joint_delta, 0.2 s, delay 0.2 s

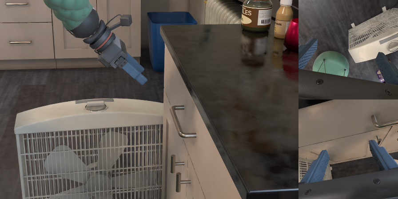R joints 16 124 -39 132 49 -56 108, 515 -710 125, 42 -57 -70, -81 -59 0, 76. L joints 101 17 -87 82 99 -97 65, 835 -71 227, 0 0 -100, 0 -100 0, 110. Torso joints 452. Camera -527 -1345 558, 80 46 -38, 51 -86 1

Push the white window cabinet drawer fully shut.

R514522506523524494497534 L500498500498500499499500 T499
